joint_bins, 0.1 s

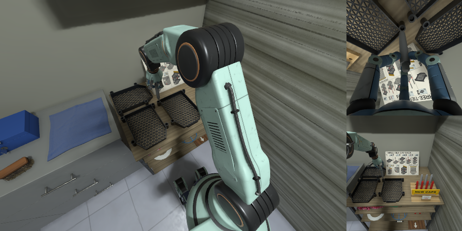R joints -8 29 80 -12 47 -12, 616 57 195, 28 -9 -96, 86 47 21, 18, tips 0 -17 147, 16 10 147, -14 8 146. Torso joints 235. Base. Camera 41 182 691, 53 -22 -82, -39 -92 0

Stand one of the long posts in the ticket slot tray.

128 129 128 128 127 129 6 128 128 128 128 128 128 128 128 128 128 128 128 128
